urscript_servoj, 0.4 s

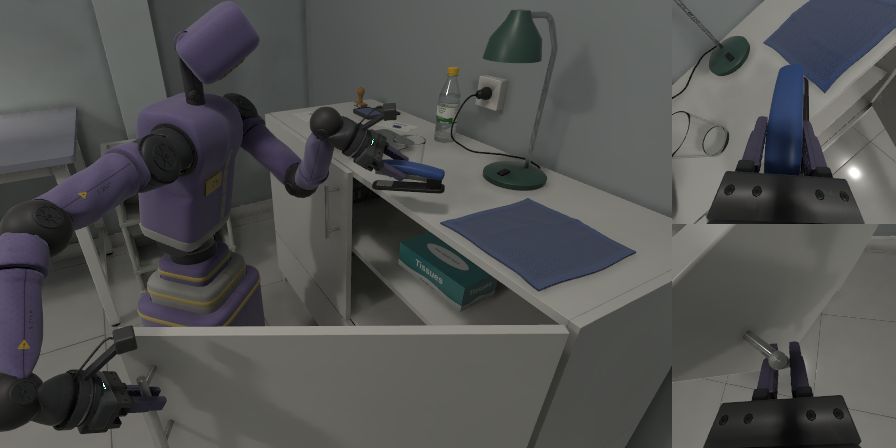R joints 36 94 -73 53 -7 82 -130, 255 -456 157, 39 65 -65, 86 -51 0, 12. L joints 66 -12 -27 99 -29 -107 1, 515 49 350, 80 28 -52, 4 -90 -43, 36. Torso joints 161. Camera 629 -755 679, -26 83 -50, 95 30 0
servoj([0.6296, 1.6473, -1.2695, 0.9209, -0.1144, 1.4382, -2.2618]) # right
rq_move(211) # right
servoj([1.1452, -0.2143, -0.4705, 1.7255, -0.4981, -1.8612, 0.0167]) # left
rq_move(122) # left
set_torso([0.161])

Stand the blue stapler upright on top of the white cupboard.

servoj([0.6328, 1.6437, -1.2617, 0.9254, -0.1231, 1.4343, -2.2525]) # right
rq_move(255) # right
servoj([1.2135, -0.0848, -0.2964, 1.5503, -0.3791, -1.7049, -0.0491]) # left
rq_move(159) # left
